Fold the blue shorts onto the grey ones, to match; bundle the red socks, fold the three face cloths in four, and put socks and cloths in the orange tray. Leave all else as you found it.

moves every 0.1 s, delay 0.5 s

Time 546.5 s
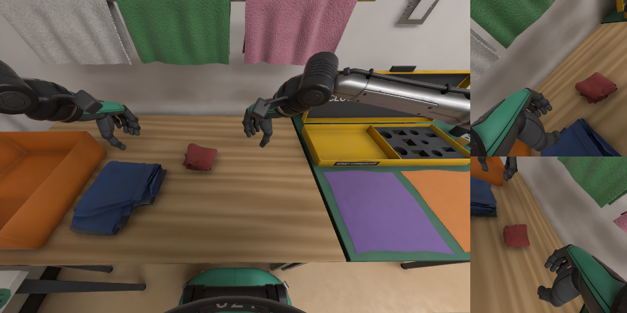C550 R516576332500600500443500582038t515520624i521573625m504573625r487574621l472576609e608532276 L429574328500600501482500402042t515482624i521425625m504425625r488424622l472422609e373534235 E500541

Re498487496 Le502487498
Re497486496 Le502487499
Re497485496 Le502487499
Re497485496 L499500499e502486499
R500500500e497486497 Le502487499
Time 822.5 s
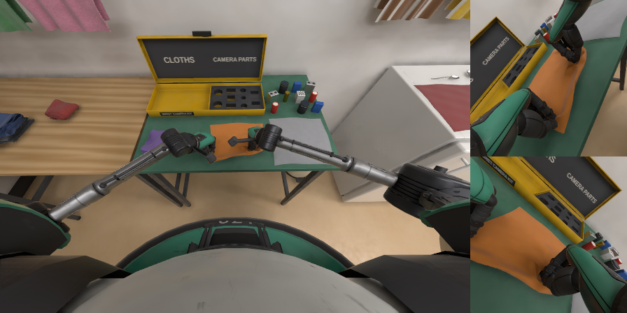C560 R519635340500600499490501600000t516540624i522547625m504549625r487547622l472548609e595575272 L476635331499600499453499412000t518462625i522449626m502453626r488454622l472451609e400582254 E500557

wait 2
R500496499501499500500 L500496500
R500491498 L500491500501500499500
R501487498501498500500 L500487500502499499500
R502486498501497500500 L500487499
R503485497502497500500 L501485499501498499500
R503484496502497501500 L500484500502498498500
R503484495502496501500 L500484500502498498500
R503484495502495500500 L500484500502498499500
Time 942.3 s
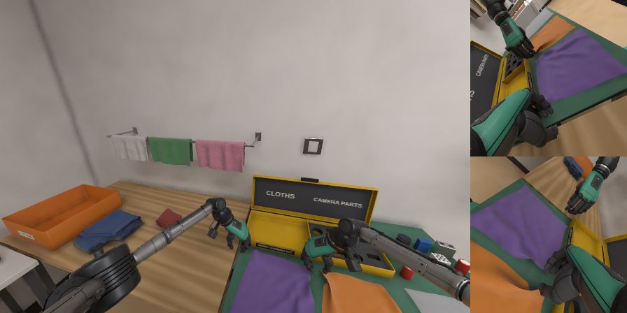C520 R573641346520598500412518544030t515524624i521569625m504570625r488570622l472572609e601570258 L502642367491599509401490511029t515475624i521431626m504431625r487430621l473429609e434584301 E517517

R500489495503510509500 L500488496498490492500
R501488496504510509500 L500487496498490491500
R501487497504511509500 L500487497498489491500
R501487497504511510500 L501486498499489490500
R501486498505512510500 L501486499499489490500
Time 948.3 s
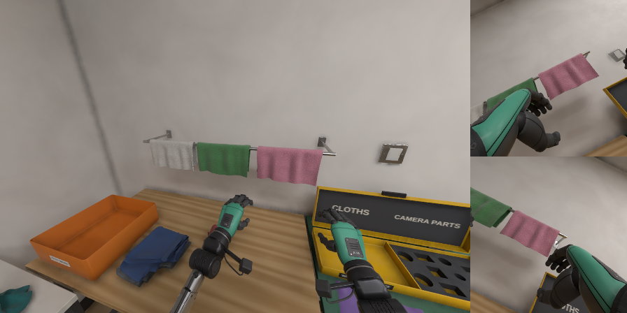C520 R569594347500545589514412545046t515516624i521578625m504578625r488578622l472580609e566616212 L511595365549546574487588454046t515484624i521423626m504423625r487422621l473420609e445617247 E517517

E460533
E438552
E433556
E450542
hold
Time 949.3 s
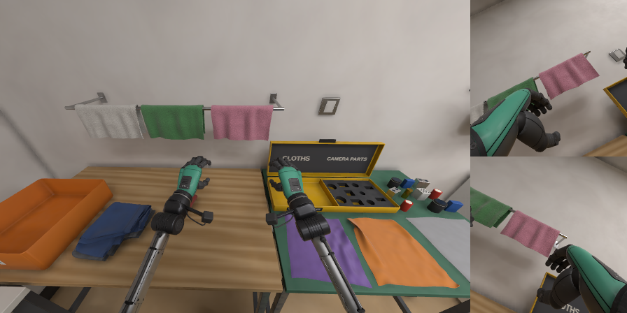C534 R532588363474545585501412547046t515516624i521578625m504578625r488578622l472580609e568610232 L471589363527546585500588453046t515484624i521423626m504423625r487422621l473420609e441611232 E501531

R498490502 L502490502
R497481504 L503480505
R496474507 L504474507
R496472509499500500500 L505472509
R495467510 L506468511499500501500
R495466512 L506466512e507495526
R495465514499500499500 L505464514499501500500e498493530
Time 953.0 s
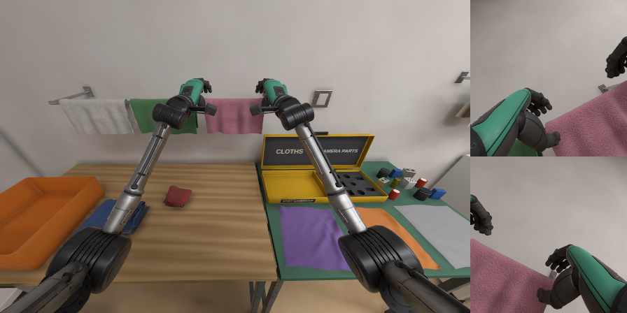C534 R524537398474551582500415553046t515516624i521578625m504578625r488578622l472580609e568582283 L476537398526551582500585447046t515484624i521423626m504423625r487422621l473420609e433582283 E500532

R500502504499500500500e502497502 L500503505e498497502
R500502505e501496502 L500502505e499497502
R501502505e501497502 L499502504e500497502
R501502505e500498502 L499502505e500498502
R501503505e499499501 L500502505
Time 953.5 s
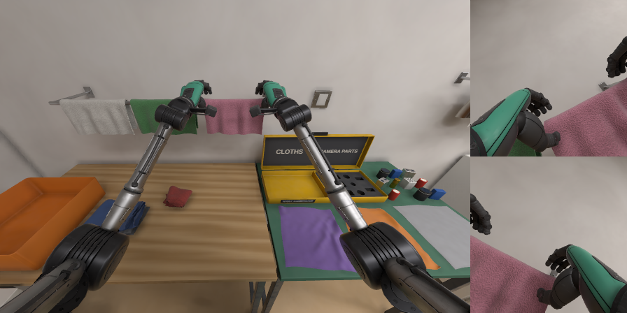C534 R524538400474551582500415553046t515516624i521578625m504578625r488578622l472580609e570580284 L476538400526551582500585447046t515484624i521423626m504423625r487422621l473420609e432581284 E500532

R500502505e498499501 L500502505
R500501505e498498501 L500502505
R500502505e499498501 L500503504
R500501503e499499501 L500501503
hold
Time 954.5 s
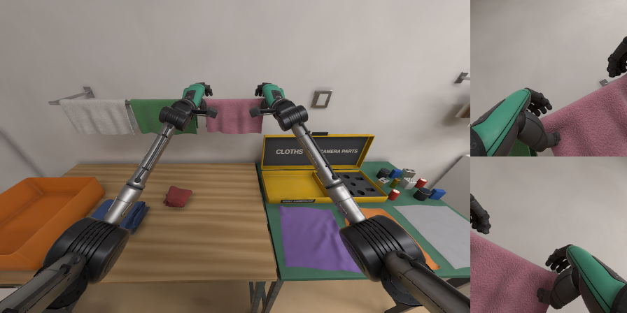C534 R524541406474552582500416554046t515516624i521578625m504578625r488578622l472580609e569578286 L476541406526551582500585447046t515484624i521423626m504423625r487422621l473420609e432578286 E500532

hold
Ri500495500m500495500r500495500l500495500 Lt500495500i500506500m500505500r500505500l500505500
Rt500503500i500496500m500495500r500495500l500495500 Lt500496500i500506500m500505500r500505500l500505500
Rt500503500i500496500m500495500r500495500l500495500 Lt500496500i500506500m500505500r500505500l500505500
Rt500503500i500496500m500495500r500495500l500495500 Lt500496500i500507500m500505500r500505500l500505500
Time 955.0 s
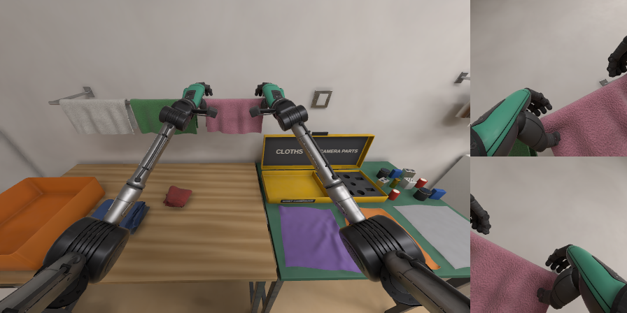C534 R525541406474552582500415553046t515517624i521578625m504577625r488578622l472580609e569578286 L476541406526551582500585447045t515483624i521424626m504423625r487422621l473421609e432579286 E500532

Rt500503500i500496500m500495500r500495500l500495500 Lt500496500i500507500m500505500r500505500l500505500
Rt500503500i500496500m500495500r500495500l500495500 Lt500495500i500507500m500505500r500505500l499505500
Rt500503500i500496500m500495500r500495500l500494500 Lt500495500i500507500m500505500r500505500l499505500
Rt500504500i500496500m500495500r500495500l500494500 Lt500495500i500507499m500505500r500505500l500505500
Rt500504500i500496500m500495500r500494500l501494500 Lt500494500i500508499m500505500r500505500l500505500
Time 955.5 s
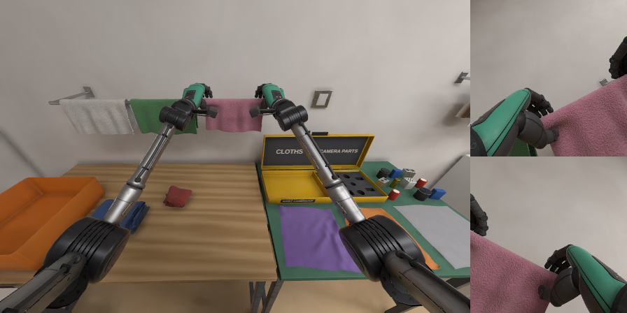C534 R524541406474552582500416553032t515522624i521570625m504569625r488569622l472571609e569578286 L476541406526551582500585447028t515476624i521433626m504432625r487430621l473429609e432579286 E500532

Rt500504500i500495500m500495500r500494500l501494500 Lt500493499m500505500r500505500l500505500
Rt500504500i500495500m500494500r500494500l500494500 Lt500497499i499504499m500505500r500505500l500505500
Rt500505500i500494500m500494499r500493499l500495500 Lm500505500r500505500l500505500
Rt500506500i500493500m500493499r500492499l500494500 Lm500506500r500505500l500505500
Rt500502500i500492500m500492499r500492499l500499500 Lm500506499r500505500l500505500
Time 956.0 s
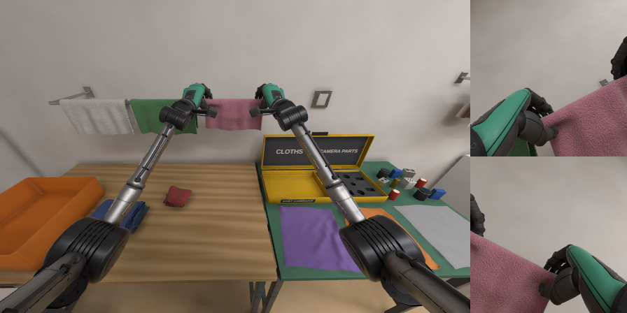C534 R524541406474552582500415553022t515526624i521564625m504562626r488562622l472563609e569578286 L476541405526551582500585447018t515473625i522440626m504439625r487438621l472437609e432579286 E500532

Ri500495499r501497498 Lm500507499r500505500l500505500
Rt500509498i500493498m500495498r501495498l501498499 Lm501508499r500505500l500505500
Rt501515497i499491497m500494497r501494498 Lt500494499i500506498m501503498r500505500l500501500
Rt501519495i499488496m501493496r500495498l500498499 Lt501488498i500508498m501504497l501502499
Rr501495498 Lt501484496i500510497m500505496r501502499l501502499
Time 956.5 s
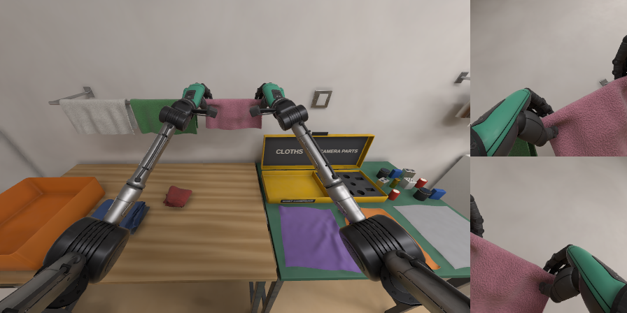C534 R524540406474551582500415553018t515527625i521561627m504559627r487558623l472556610e569578286 L476541406526551582500585447016t515473625i521441627m503445627r487446622l472444609e432579286 E500532

Rr501494498 Lt501483496i499511497m500506497r501503499
Rr501495498 Ll501502500
Rl501499500 Lr500502499
Rr501494498 Lr501503499
Lm501507497
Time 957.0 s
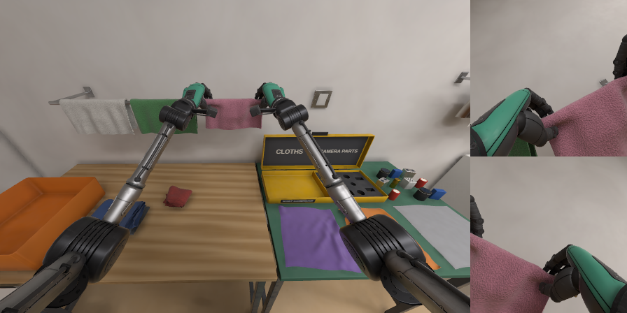C534 R524540406474551582499415553016t515528625i521560627m504558627r487557623l472555609e569578286 L476541406526551582500585447014t515473625i521442627m504446627r487451622l472447610e432578286 E500532

Rr501495498 Li500511496l501503499
Rr501494498
Lt501483496
hold
hold
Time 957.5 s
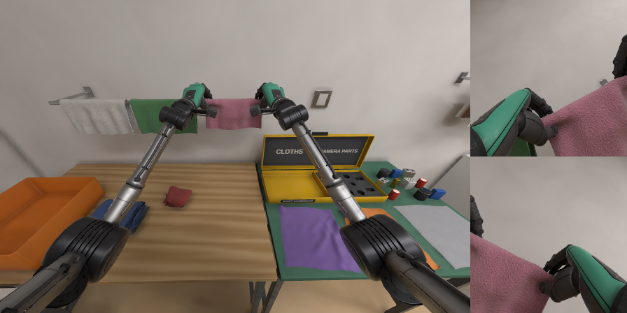C534 R525540406474551582499415553016t515528625i521560627m504558627r487557623l473556609e569578286 L476541406526551582499585447013t515472625i521442627m503446627r487451622l472447610e432578286 E500532

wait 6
R500502499
L500499498
R500501498
R500501497 L500498497
R500500496 L500498496
L500497495
R500499495
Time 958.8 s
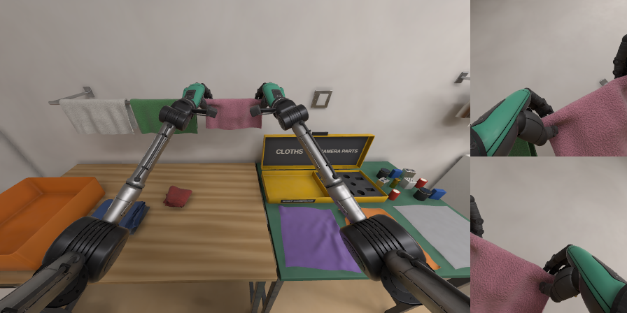C534 R525540405474551582499415553016t515528625i521560627m504558627r487557623l473556609e569578286 L476541405526551582499585447013t515472625i522442627m504446627r488452622l472447610e432578286 E500532

R500499494 L500496494
R500498493 L500495493
L500495492500499499500
R500497492 L500494491
R500497491
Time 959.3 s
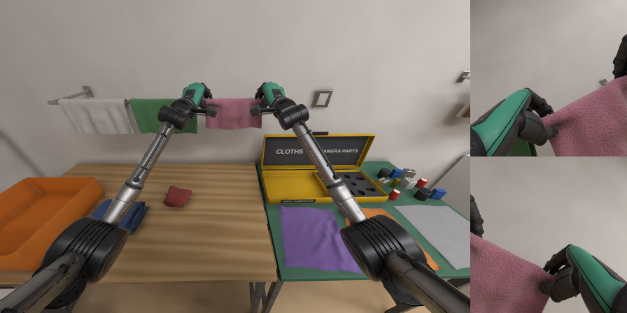C535 R525540405474552582499415553016t515528625i521560627m504558627r487557624l473556609e570578285 L476541405526551582499585447013t515472625i522442627m504446627r488452622l472447610e432578285 E500532

R500496491 L500493490
R500496490 L500493489
R500495489 L500492489i499512496
R500495489 L500491488
R500495489t501514497i500490497m500492497 L500491487
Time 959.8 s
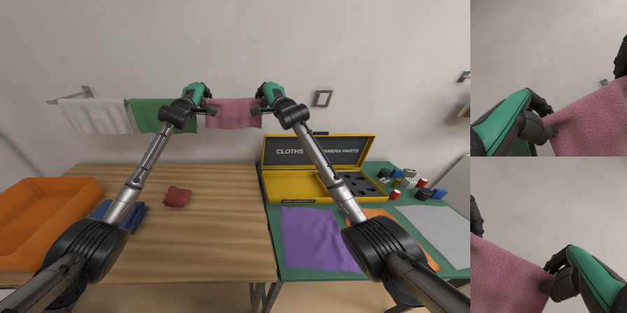C535 R525540404474552581499416554016t515529625i521560627m504558627r487558624l473556610e570578284 L476540404526552581500584446013t515472625i522442627m504446627r488451623l472447610e432579284 E500532

R500496494501500500500i500490497 L500496494501500500500m501508496
R500498495500501500500t501515496i499490497m500492496
Rt501517496m500492496
Lm500509496
Rt501514496
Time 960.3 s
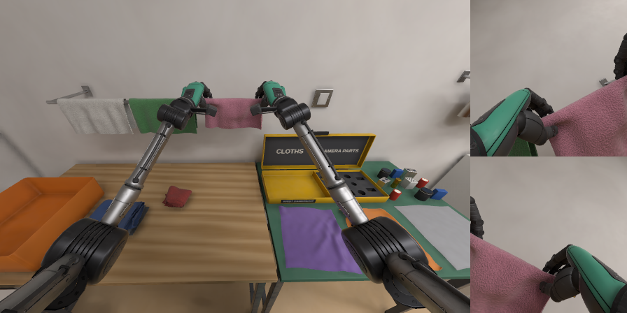C535 R524539402474552581499416553015t515529625i521558627m504559628r487559624l473555609e570578284 L476540403526552581500584446013t515472625i522442627m504445628r487450623l472446610e431579284 E500532

Ri500494498m501493497
Lt501483495
hold
hold
hold
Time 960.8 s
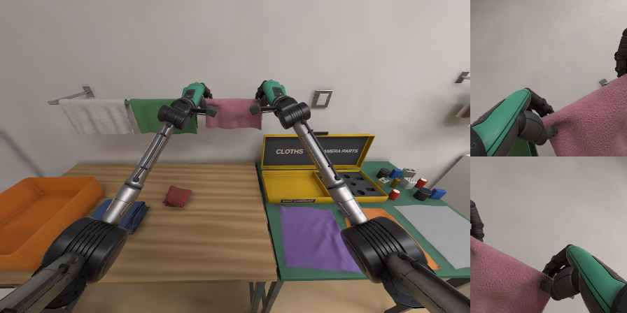C535 R524538402474551582499415553008t515532625i520553625m504557626r487557624l473555609e570578285 L476541405526552581499584446013t515472625i522442627m503445628r487450623l472446610e431578285 E500532

hold
hold
hold
hold
hold
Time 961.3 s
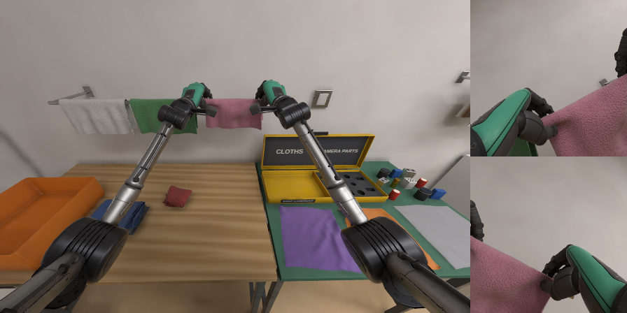C535 R524538402474551582500415553008t515532625i521553625m504557626r487557624l473555609e570578285 L476541405526552581499584446013t515472625i522442627m503445628r487450623l472446610e431578285 E500532

hold
hold
hold
hold
L500499498500500500500
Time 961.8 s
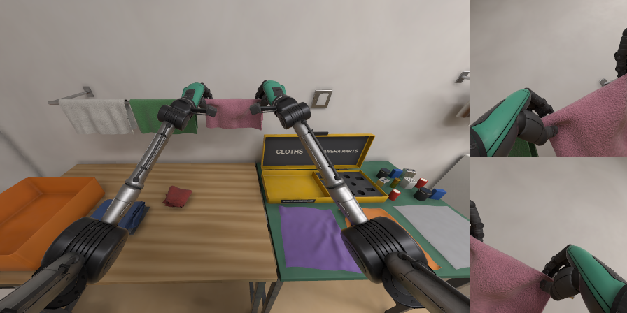C534 R524538402474551582500415553008t515532625i521553625m504557626r487557624l473555609e570578285 L476541405526552581499584446013t515472625i522442627m503445628r487450623l472446610e431578285 E500532

hold
Ll501503499
hold
R500503500
L500499499500500500500
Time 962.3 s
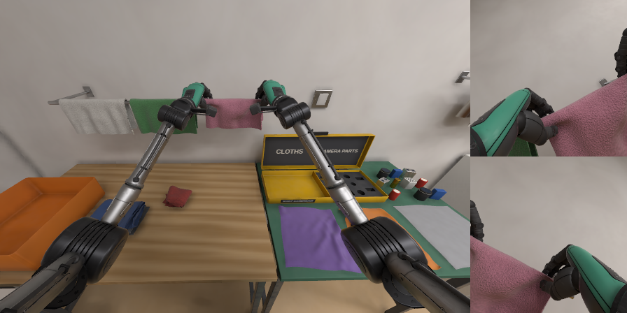C534 R524538403474551582500415553008t515532625i521553625m504557626r487557624l473555609e570578285 L476541405526552581499584446013t515472625i522442627m503446628r488450623l472447610e431578285 E500532

hold
hold
hold
L500500500500500500500
hold
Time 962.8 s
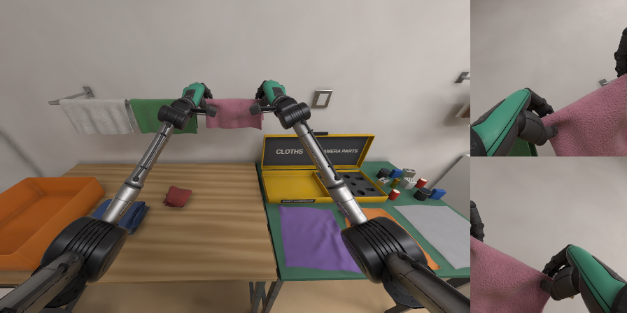C534 R524538403474551582499415553007t515532625i521553625m504557626r487557624l473555609e570579286 L476541405526552581499584446013t515472625i522442627m503446628r488451623l472447610e431578286 E500532

Lr500503498
hold
L500499499i498512496
L500497496500499499500t501487497i498507497m501503497r500498500l500499499
L500496494501498499500t501493499i499500499m501495498r500491500l500493500
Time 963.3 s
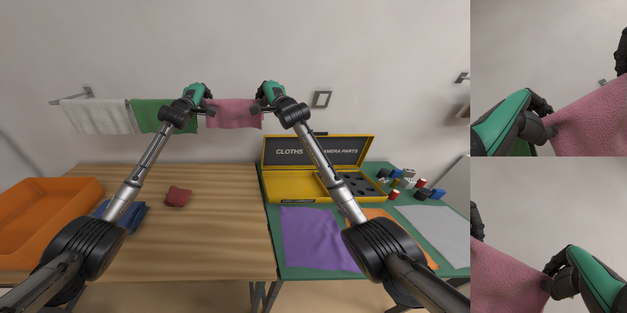C534 R524538403474551582499415553007t515533625i521553625m504557626r487557624l473555609e570579286 L476541406527552581498584446013t515472625i522442627m503446627r488451623l472447610e431578286 E500532

L500495494501498499500t501497499i500496499m501490499r499485501l500489500
Li500496498m501492498r501489499
Lm500495498r501492499l500494499
Lt500495499m500499499r501498499l501497499
Lt500494499
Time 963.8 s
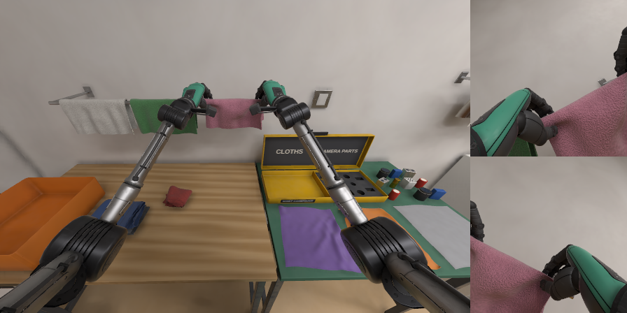C534 R524538402474551582499415553007t515532625i521553625m504556626r487557623l473555609e570579285 L476541405526552581499584446015t514472625i521440627m504444627r487448623l472445610e432578285 E500532

Li500500501l500499500
L500500501t500491498r500504500l500503500
Lt501487497i500503499
Lt501485496i500504498m500502499r500504500l500504500
Lt501488498i500503499m500501500
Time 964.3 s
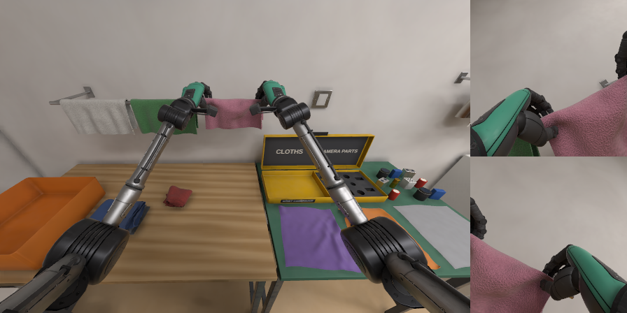C534 R524538403474551582499415553007t515533625i521553625m504557626r487557623l473555609e570579286 L476540404525551582500585447022t515473625i521436625m504436625r488436622l473435609e432579286 E500532

hold
L500498501500499500500t501489497
L500499501500498501500m500501500
L501499500501498501500t500491498r500501500l500501500
L501499499501497502500t500493499i500499500
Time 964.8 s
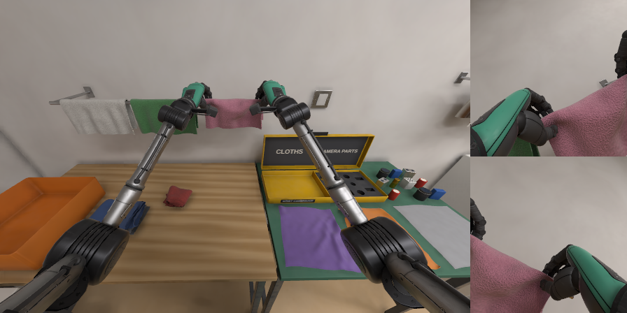C534 R524538403474551582499415553007t515533625i521553625m504557626r487557623l473555609e570579286 L476540404525552582500585447018t515471625i521439624m504437625r488440622l473439609e432579285 E500532

L501499498501496502500t500494499e501501500
L501500498500495502500m500499500
L501500498500496502500t500495499e500500500
L501501499500498502500t500496499
Lm500501500
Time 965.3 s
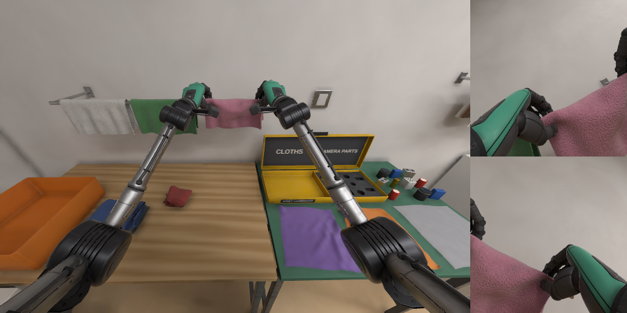C534 R524538403474551582499415553007t515533625i521553625m504557626r487557623l473555609e570579286 L476540403522552583500585447018t515470625i521438625m504437625r488441622l473440609e434580285 E500532

Lm500501500
hold
Lt500498500
hold
hold
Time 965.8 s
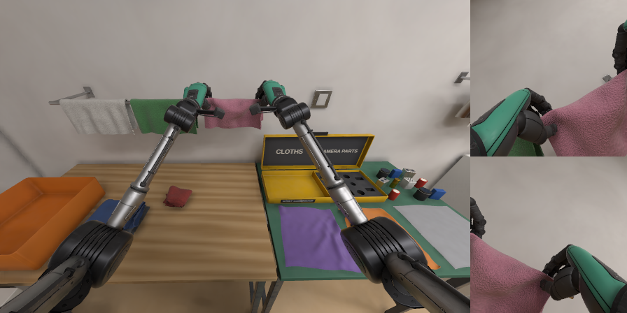C534 R524538403474551582499415553007t515533625i521553625m504557626r487557623l473555609e570579286 L476540402516552584501585447017t515468625i521437625m504436625r488441622l473440609e434580285 E500532

L499501501
hold
hold
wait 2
Lt500494498i500502500m500502499r500501499
Lt501491497i500504499m500503499r500502499
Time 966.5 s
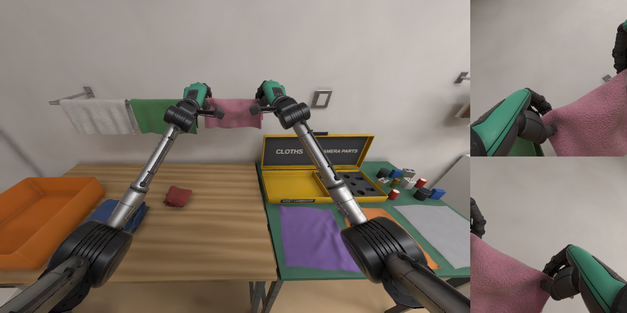C534 R524538403474551582499415553007t515533625i521553625m504557626r487557623l473555609e570579286 L476540402516552584500585447016t515468625i521437625m504436625r488441622l473440609e434580285 E500532

hold
Lr500501500
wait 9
R501503500 L500500501
L500499500
hold
R500503500 L500499499
Lt500492498r500501499
R500503500 L500499500t500492498
R501503500 L500499500t500492498i499503499m500502499r500501500
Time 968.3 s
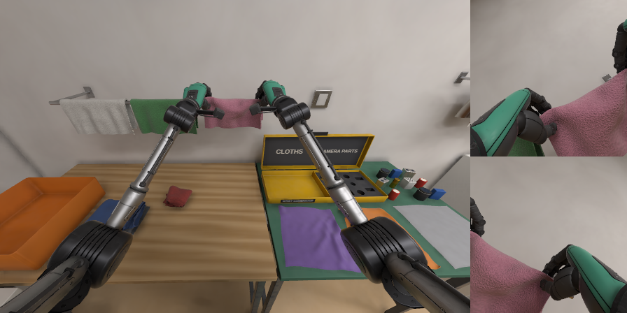C534 R524538402474551582499415553007t515533624i521553625m504557626r487557623l473555609e570579286 L476540402516552584500585447014t515467624i521438625m504437625r487441622l473440609e433580285 E500532

R501503500 L500499500t501491497i499504499
R501503501 L500500500
R501503501 Lr500501500
Rr500498499 L500500500
R500502501 L500500499
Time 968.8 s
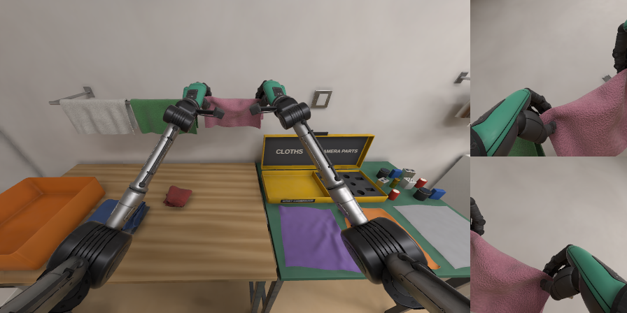C534 R524537402474551582500415553006t515534624i521553625m504556626r488556623l473555609e570579286 L476539401516552584501585447009t515463623i521439624m504438625r487442621l473440609e433581285 E500532

L500500499
R500501500 L500500499
L500499499
R501500500 L500499499
L500499499
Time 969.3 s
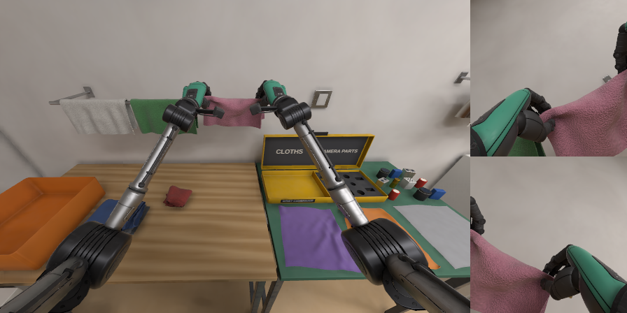C534 R524537401474551582500415553003t515535624i521553625m505553625r488552621l473555609e570579285 L476539401516552584501585447005t516459622i521439625m504439624r487443621l473440609e433581285 E500532

R500500500 L500499499
R500500499 L501499498
R500499499
R500499499 L500499499
R500499499 L500499499
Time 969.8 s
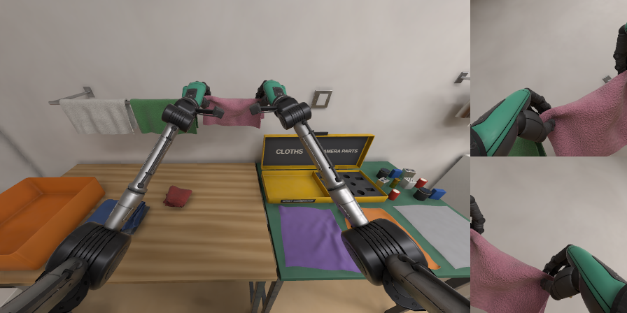C534 R524537401474552582500415553003t515535624i521553625m505553625r488551621l473555609e570579285 L476539400516552584501585447005t516459622i521439625m504439624r487444621l473440609e433581284 E500532

R500499499 L500499498
R500498499 L500499498
hold
R500499499 L500498498
R500499498
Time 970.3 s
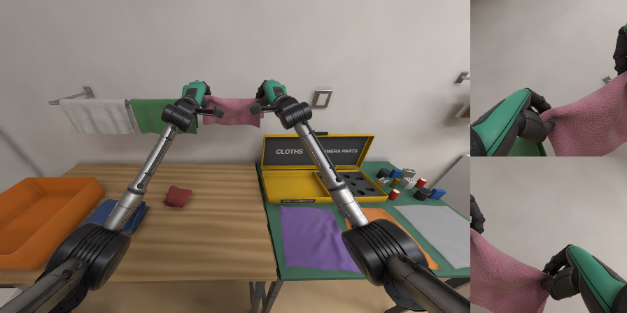C534 R524537400474552582500416553003t515535624i521553625m505553625r488551621l473555609e570579285 L476538399516552584501585447005t516459622i521439625m504439624r487444621l473440609e433581284 E500532

L500499498
hold
hold
hold
hold
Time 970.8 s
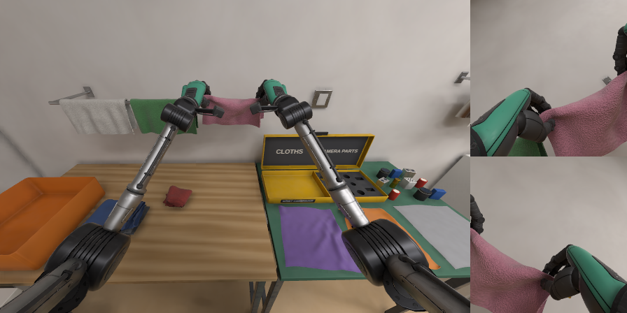C534 R524537400474552582500416554003t515535624i521553625m505553625r488551621l473555609e570580285 L476538398516552584501585447005t516459622i521440624m504439624r487444621l473440609e432581284 E500532

hold
L500499499
L500498499
hold
hold
